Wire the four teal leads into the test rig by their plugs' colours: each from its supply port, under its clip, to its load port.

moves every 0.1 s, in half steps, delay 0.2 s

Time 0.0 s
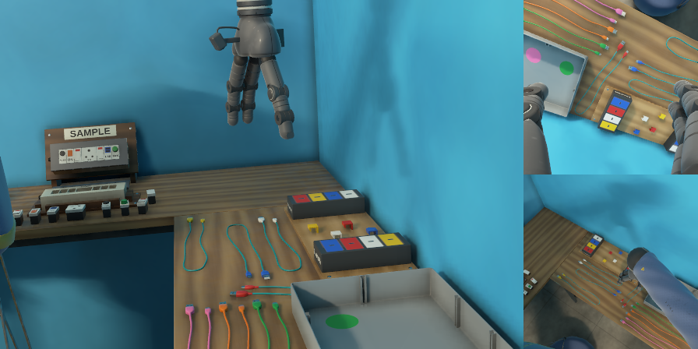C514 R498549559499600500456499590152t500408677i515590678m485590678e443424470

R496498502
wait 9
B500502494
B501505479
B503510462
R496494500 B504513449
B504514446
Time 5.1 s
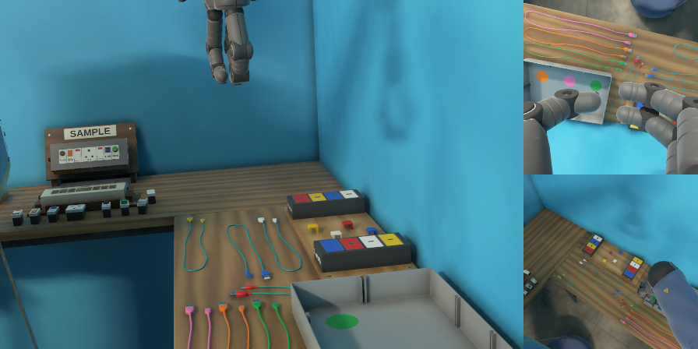C514 R488527532499600501475499597018t500478659i515518660m485518660e415405457

R496456502t500502501i500501501m500501501e504462495
R496454502e503460496
R496452502t500499502i500503501m500503501e501460497
R496452502e501462497
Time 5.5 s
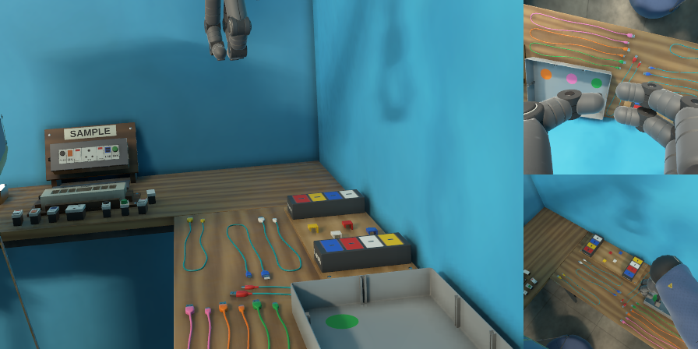C514 R488520532499600501475499597012t500481657i515515659m485515659e415396457

R496456502e503464496
R496458502e504464495
R496456502e504462495
R497452504e503460496
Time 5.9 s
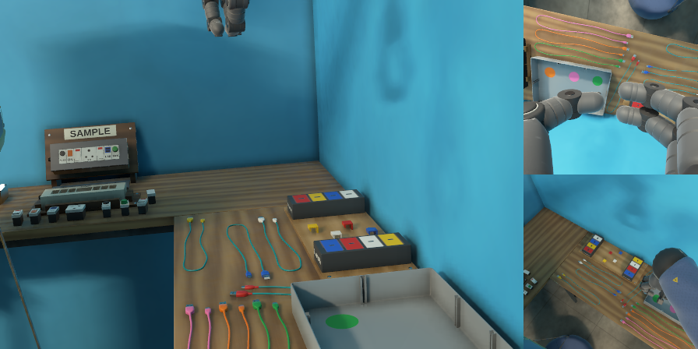C514 R488510532499600501475499597015t500481659i515518660m485518660e415386457

R497454504e503462496
R496456502e503464496
R496456502e502464495
R496458502e504464495
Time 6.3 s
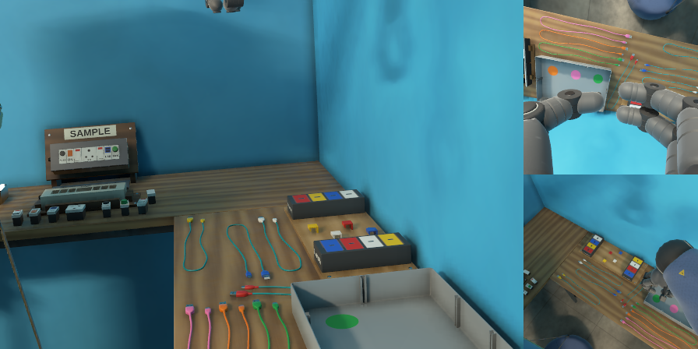C514 R488500532499600501475499597015t500481659i515518660m485518660e415377457

R496466502e509466495
R496476502e509476495
hold
R496494502
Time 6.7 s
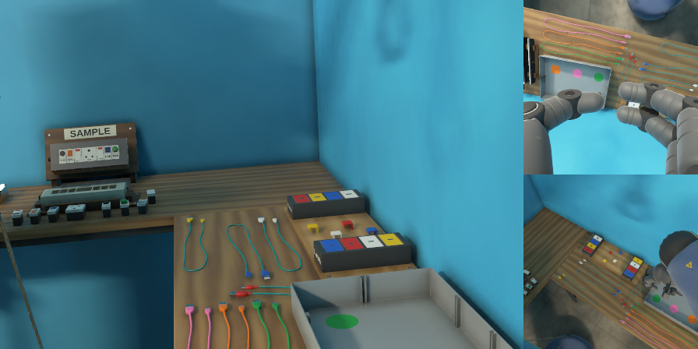C514 R488493532499600501475499597015t500481659i515518660m485518660e415369456

hold
hold
hold
hold
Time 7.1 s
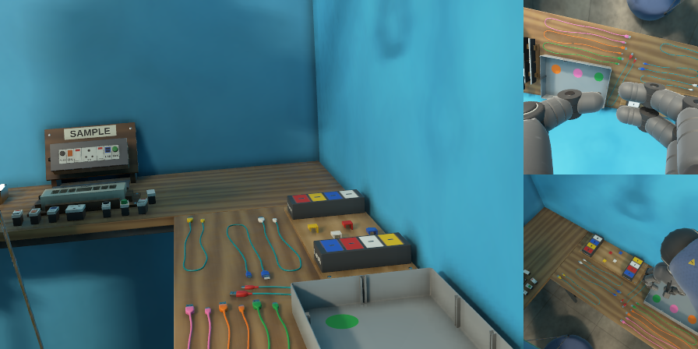C514 R488491532499600501475499597015t500481659i515518660m485518660e416367456

hold
R497498499
R498498496
R497496495502502499500
R496496493
R496496488502502499500
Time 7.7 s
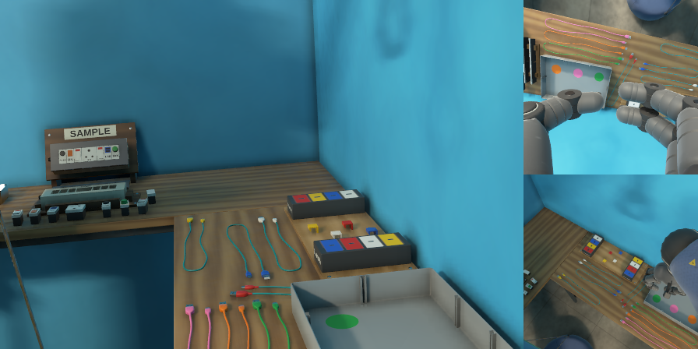C514 R489491532499600501475499597015t500481659i515518660m485518660e415367456

R497498486501504497500e489504488
R496498484
R495498482502504499500
R497498481502504499500
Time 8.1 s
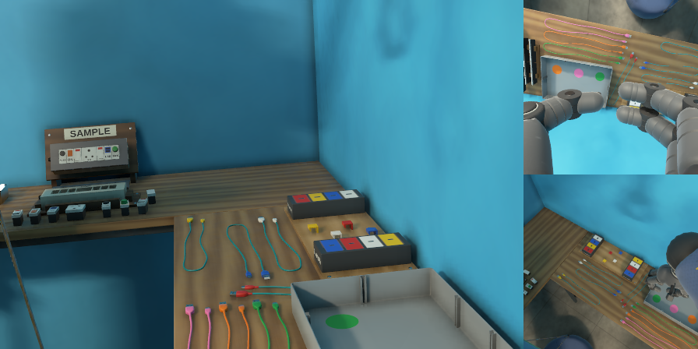C514 R489491529500600502477498597015t500481659i515518660m485518660e413368453

R497500477501504497500
R496502475501504497500e483512480
R496502475502506499500e482512478
R495500473504506498500e480514474
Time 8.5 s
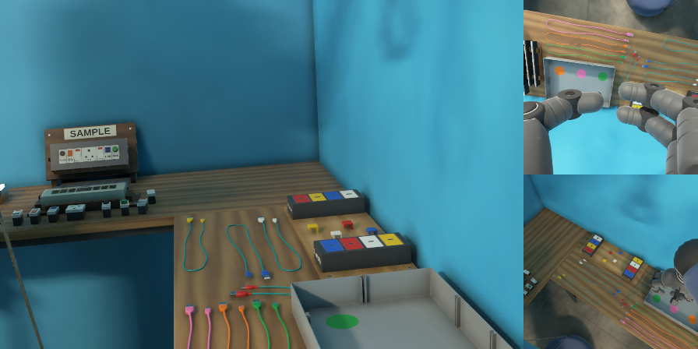C514 R489491524501600503480497598015t500481659i515518660m485518660e410370449

R494502471504506498500e480518470
R493504470504506498500e479522468
R493506470504506498500e479524468
R493508468503506496500e477524469
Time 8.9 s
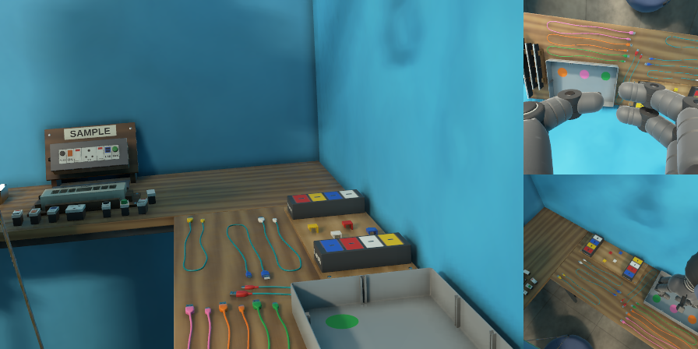C514 R488493518503600506484495599015t500481659i515518660m485518660e405373444

R492510466503506496500e476528467
R493510468504506498500e476530465
R491512469504506500500e478532466
R491516469504508498500e477534464
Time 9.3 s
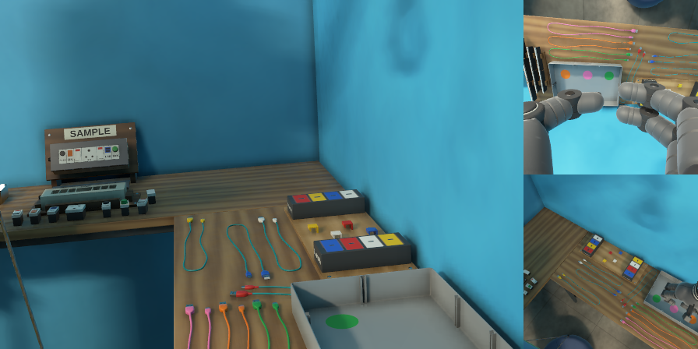C514 R488495511505600508488492599015t500481659i515518660m485518660e400377437

R489518470505508497500e475536464
R487520471506506499500e475538464
R487520471506506499500e475540464
R488524472506506499500
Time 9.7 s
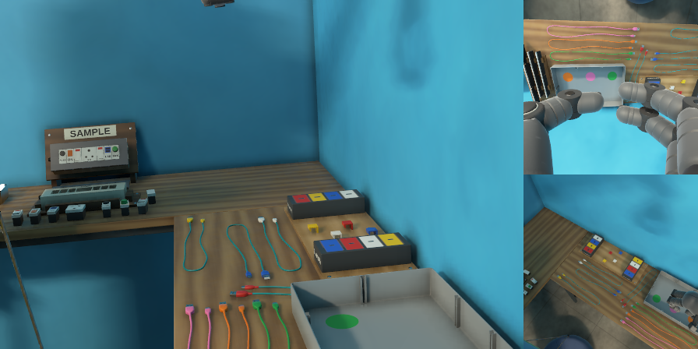C514 R486498505506599512493489599015t500481659i515518660m485518660e394384430

R488526477506506499500
R487530480506504499500
R486532482506504499500
R486534485506504499500
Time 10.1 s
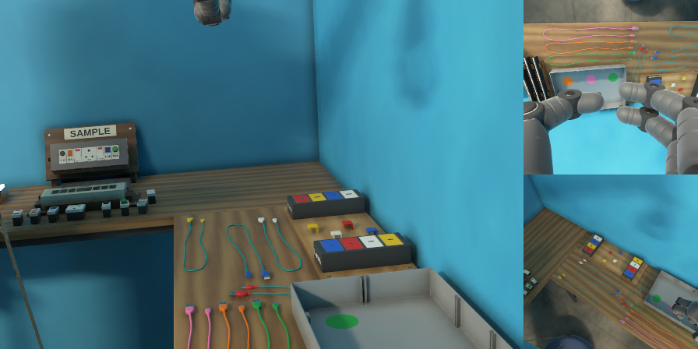C514 R484504498507598517497483599015t500481659i515518660m485518660e389393423

R485536488506504499500
R486536491507504501500e486558469
R487540496507504501500e488564468
R486542498507502501500e489564470
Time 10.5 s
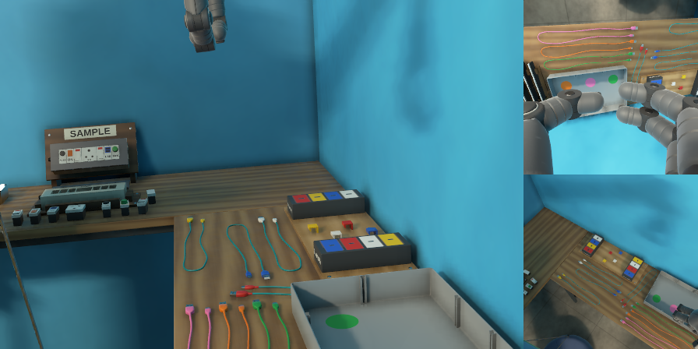C514 R482512494508597523500477597015t500481659i515518660m485518660e385403416

R486544503509502500500e489560474
R487544509509502500500e493560477
R487544514507500501500e501564479
R489544517507498501500e503566480
